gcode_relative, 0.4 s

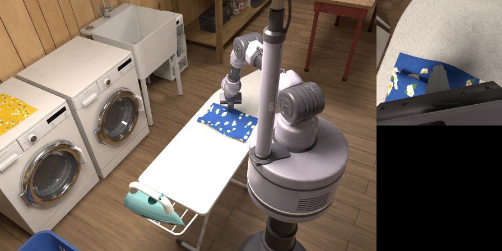R 617 59 899, 41 -11 -91, -26 -97 0, 0. Camera -761 487 2137, 72 -10 -68, -21 -97 -8

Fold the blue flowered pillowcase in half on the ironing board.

G91 G1 X19.2 Y30.9 Z9.6 A0.1 B0.0 C-5.7 S0.0
